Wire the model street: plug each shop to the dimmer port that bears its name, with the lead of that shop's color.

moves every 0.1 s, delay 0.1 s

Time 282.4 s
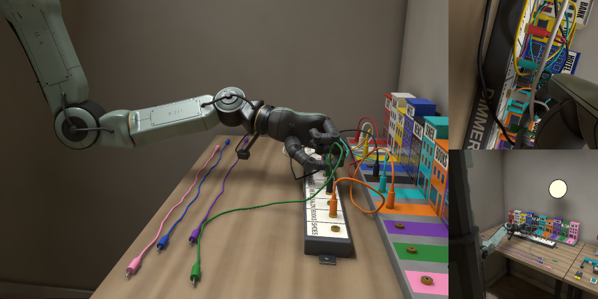C516 R554566443535538414593490534000t522541629i526565631m508553576r487552568e420552481

R500503500
Ri501491495
Rt502512495i502489494
Rt502514494i502487493
Rt502515492i502486491
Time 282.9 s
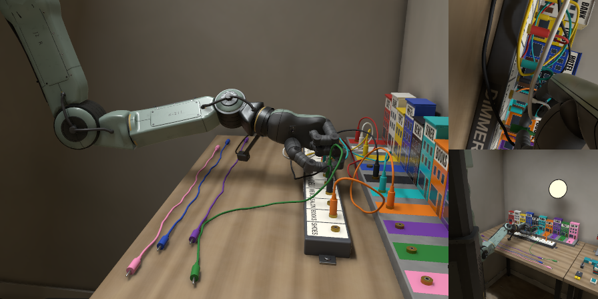C516 R554567443535538414593490534000t522542629i527565632m508553576r487552567e420552481

R500501500499500500500t502517491i500483489
Rt503519490i502481488
R500502500500500499500t504524486i504477484
R500506500501500497500i504478484m500501500
R500510500501500497500t505525485i505477483
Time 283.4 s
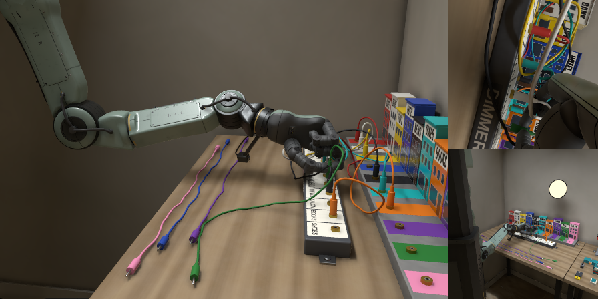C516 R554567443536537414593489534000t521542629i525565632m508554576r487552567e420552481

R500511500t505526484i505475482
R500512500
R501514500
R501513500
hold
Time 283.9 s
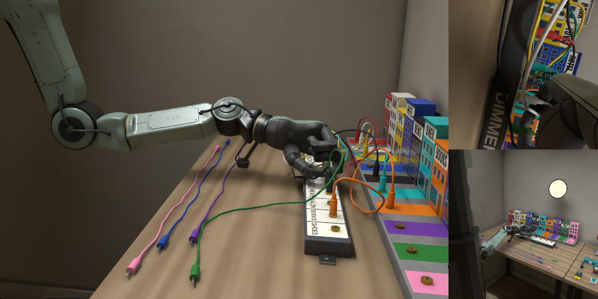C516 R554570443537537415593486534000t519542629i525565632m508554576r487552567e419553481

R501510499
R501507499
R501506499
hold
hold
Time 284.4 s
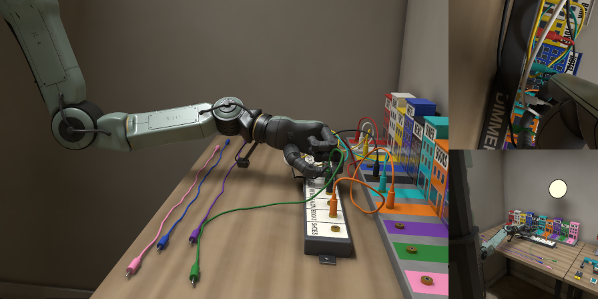C516 R554570443537537415593487534000t519542629i525565632m508554576r487552567e419553481

R501503500t506523486i505478483m500499501r500499501
R500500501t504512493i502491491m500499506r500498505
R499495505t503499498i499506497m500499507r500497510
R497488510t502494500i499511499m500499507r500499508
R495477517500502499500t502493500i499511499m500500505r500499507
R494471520500504500500i499510501m499500505r500499504
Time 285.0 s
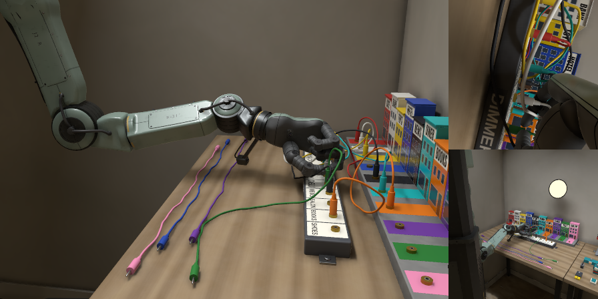C516 R553568445537538415593487534001t522541628i524570630m508553583r487549576e419553481

R500473525500505501500t500498500i499506500m499500509
R505483529501506501500i500501500m500500505
R507504525501505500500i500498500m500500501
R505521516t500501500i500497500
R502517507
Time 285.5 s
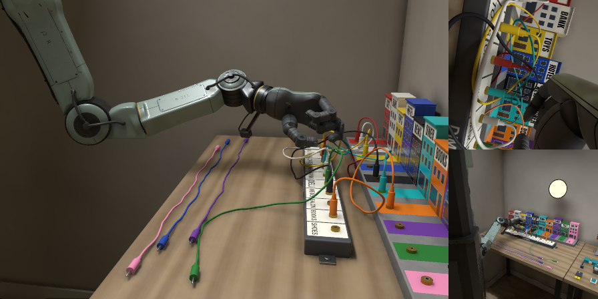C516 R554559458529539413596487526011t522536629i523579630m508552591r487548580e424551486

R500506502
Ri500499500
R500501500
Ri500498500
R500501499
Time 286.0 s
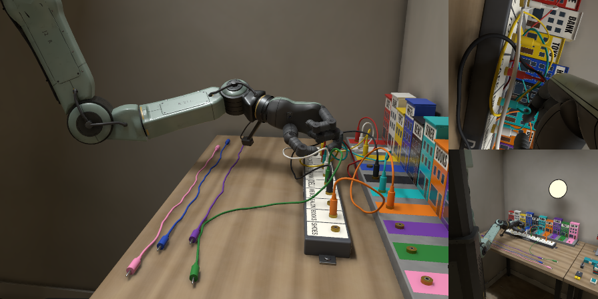C516 R554563460529539412596487525009t522537629i523577631m508552590r487548580e425551486

R501507495500500501500
R502514491
R504514489
R504512489
R502507493
